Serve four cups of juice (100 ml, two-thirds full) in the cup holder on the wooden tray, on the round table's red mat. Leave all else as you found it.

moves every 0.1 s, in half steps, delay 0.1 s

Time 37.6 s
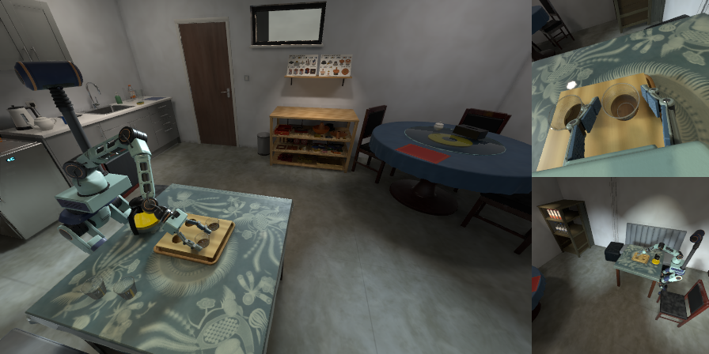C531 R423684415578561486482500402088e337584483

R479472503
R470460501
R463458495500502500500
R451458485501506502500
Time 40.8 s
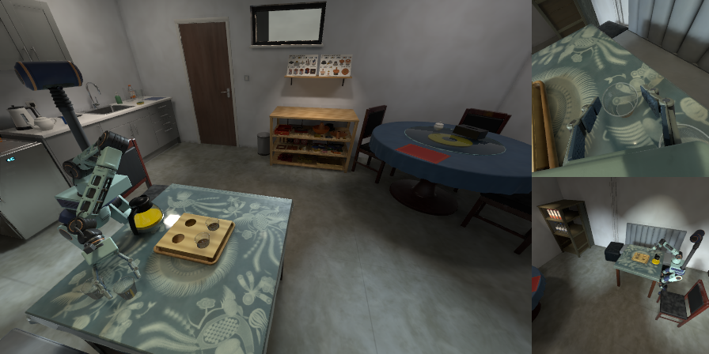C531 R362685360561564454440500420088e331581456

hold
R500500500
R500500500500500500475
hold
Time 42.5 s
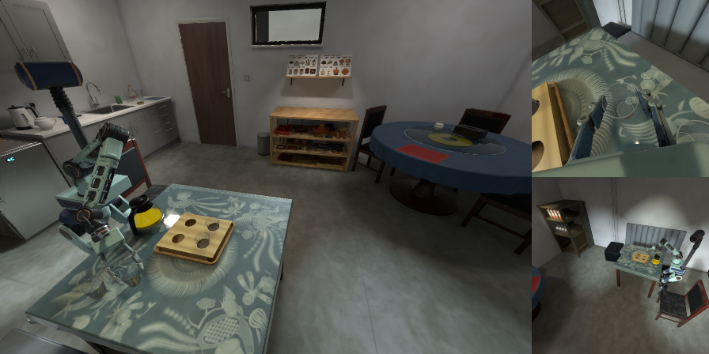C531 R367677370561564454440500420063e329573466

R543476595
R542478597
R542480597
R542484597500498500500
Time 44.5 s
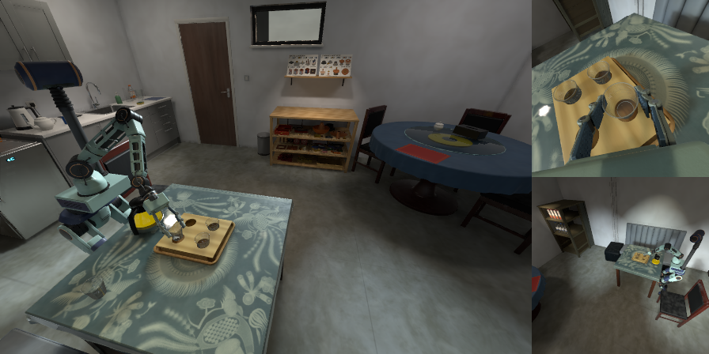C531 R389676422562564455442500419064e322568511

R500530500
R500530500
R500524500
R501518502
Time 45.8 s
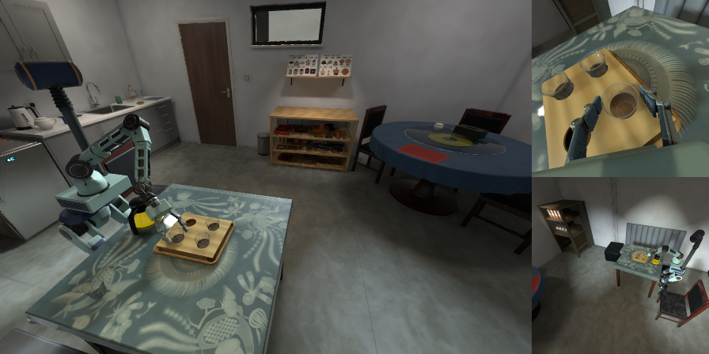C531 R389684422562564455442500419087e327577512

hold
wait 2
R492486506
R483470512
R475456513
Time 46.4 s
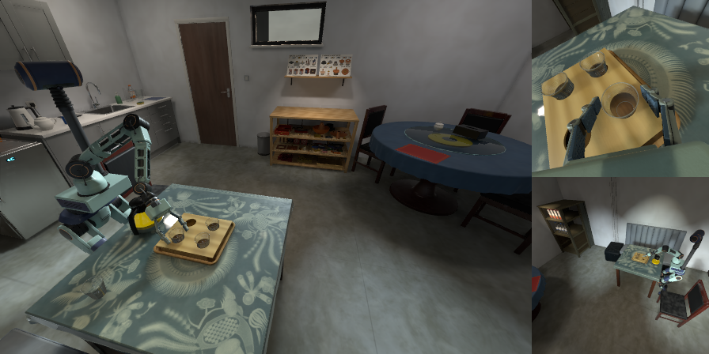C531 R389683423562564455442500419088e327576513

R471450509
R466442498500502500500
R459436483501504502500
R452438467501504502500
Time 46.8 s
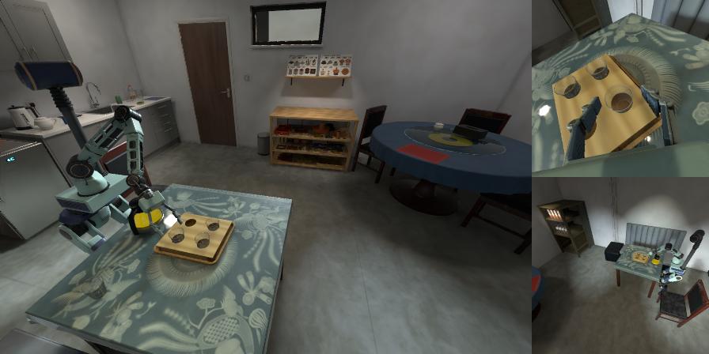C531 R382672424562564455441500419088e318565513

R444448451500504500504
R439462440500506500500
R435476435502506499504
R433494432500506500500
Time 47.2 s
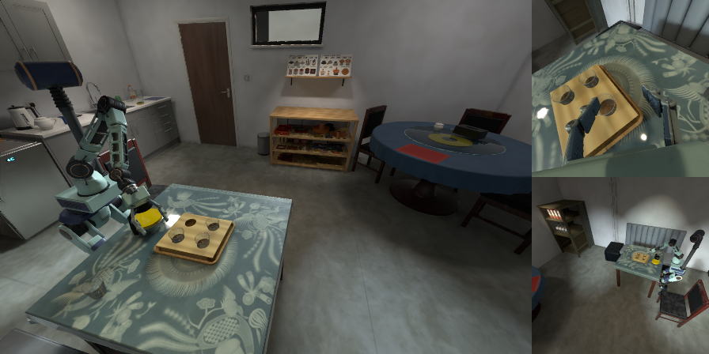C531 R370661414560565453438500421092e308552505

R430508429501506502500
R431520431501506502503
R431526431500508500500
R431528431500508500500
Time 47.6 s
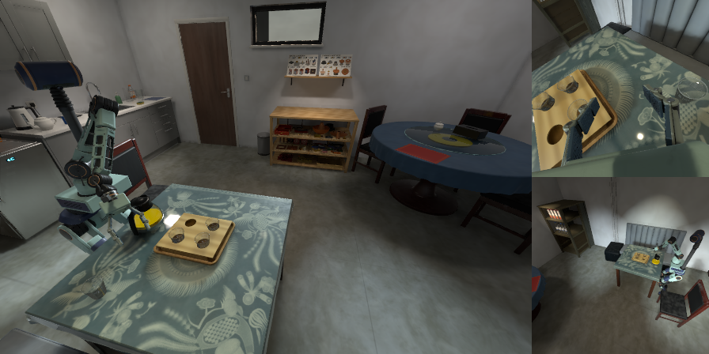C531 R355662399558565451435500424097e310551492

R430528429501506502500
R431530431501506502500
R433530432500506500500
R435528435500506500500
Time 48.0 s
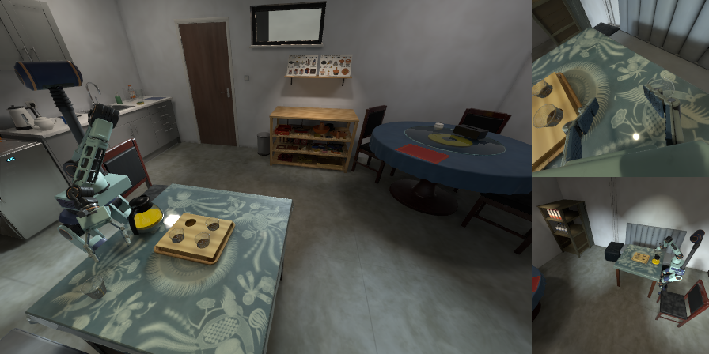C531 R340668384555566448431500427097e318558477

R440524442501506502500
R451520450501506502500
R461516463500504500500
R479508479
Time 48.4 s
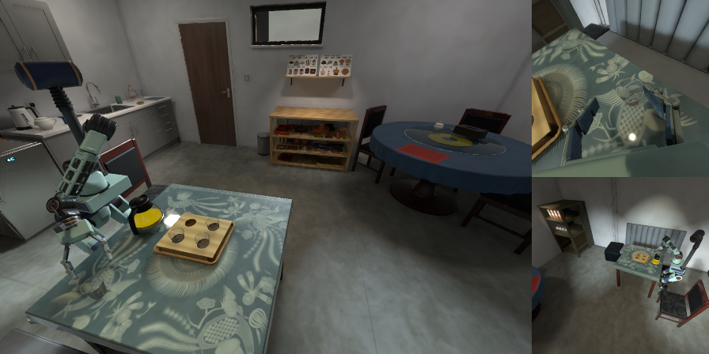C531 R327674370553566447429500430097e322565461

R493502494
hold
hold
R507508490
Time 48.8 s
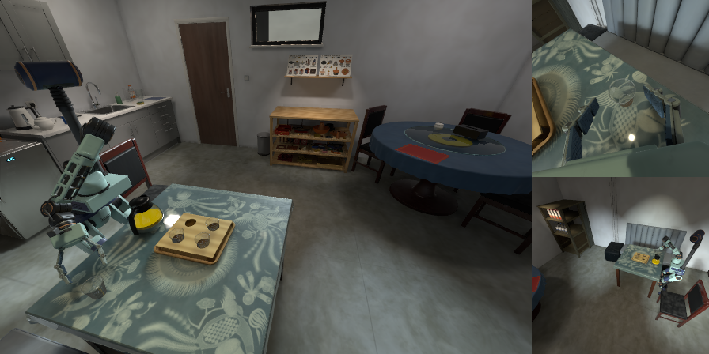C531 R324675368552566446428500430097e322567457

R512518483
R517528479
R519530478498502501493
R520532476
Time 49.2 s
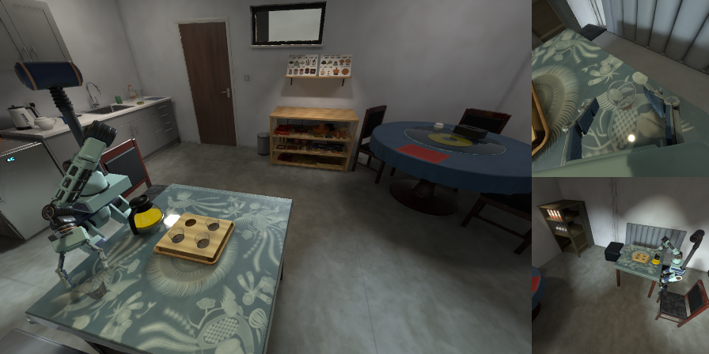C531 R327678365552566446428500431097e324570455

R517534479500500500493
R513528485500500500500
R511520491
R505510496
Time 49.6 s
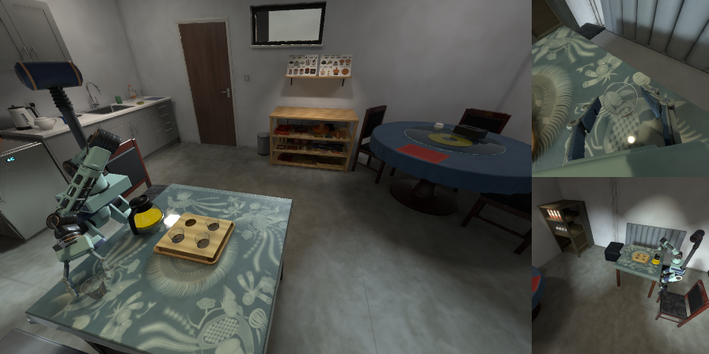C531 R331685360552566446428500431088e327577452

hold
R500500500
R500500500500500500475
hold
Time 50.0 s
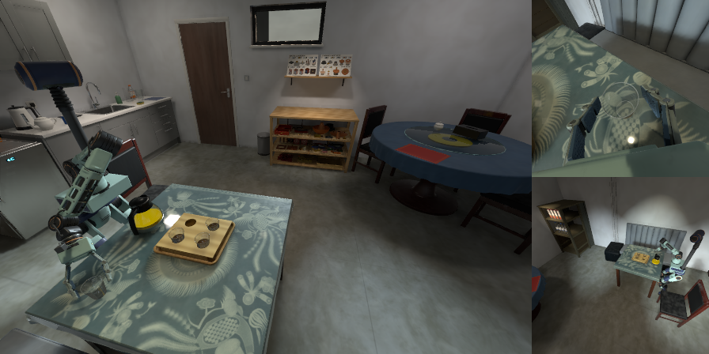C531 R331687360552566445427500431088e328579451

hold
hold
hold
hold
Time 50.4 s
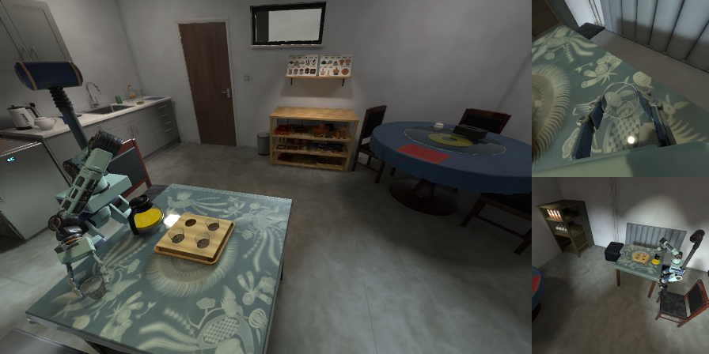C531 R331687360552566445427500431064e328579451

R500500500500500500497
hold
R500500500500500500496
R500500500500500500490
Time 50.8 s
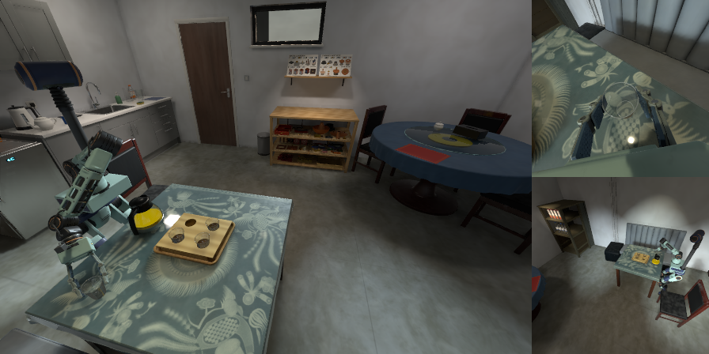C531 R331687360552566445427500431063e328579451

R500500500500500500510
hold
hold
R500500500500500500494
